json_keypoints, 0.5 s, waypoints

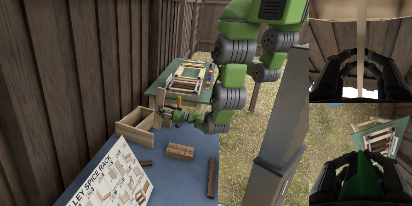R 552 -460 432, 32 -18 -93, 90 35 24, 17, tips 20 -16 144, 18 18 145, -18 18 146, -18 -18 145. L 544 102 193, 90 42 6, -42 90 5, 8, tips 18 12 146, 18 -12 146, -18 -12 146, -18 12 146. Base. Camera -292 890 790, 68 -60 -43, -65 -76 3
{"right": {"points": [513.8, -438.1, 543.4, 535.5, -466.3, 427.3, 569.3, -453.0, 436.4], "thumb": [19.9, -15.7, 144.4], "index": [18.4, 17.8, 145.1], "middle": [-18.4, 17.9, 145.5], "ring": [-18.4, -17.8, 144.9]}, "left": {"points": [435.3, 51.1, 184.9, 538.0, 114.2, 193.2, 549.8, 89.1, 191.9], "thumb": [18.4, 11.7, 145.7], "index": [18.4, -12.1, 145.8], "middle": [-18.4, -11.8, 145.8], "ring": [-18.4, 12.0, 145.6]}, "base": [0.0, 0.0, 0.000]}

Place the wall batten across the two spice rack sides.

{"right": {"points": [513.3, -437.9, 544.4, 541.6, -463.5, 430.1, 562.3, -455.4, 435.7], "thumb": [18.5, 13.2, 127.5], "index": [18.4, -24.2, 117.1], "middle": [-18.4, -23.1, 121.4], "ring": [-18.4, 22.3, 120.9]}, "left": {"points": [429.1, 63.4, 186.1, 534.7, 121.3, 188.2, 541.3, 105.3, 198.2], "thumb": [18.4, -21.7, 124.3], "index": [18.4, 31.1, 113.8], "middle": [-18.4, 31.2, 113.2], "ring": [-18.4, -31.1, 113.7]}, "base": [0.2, -0.1, 0.000]}
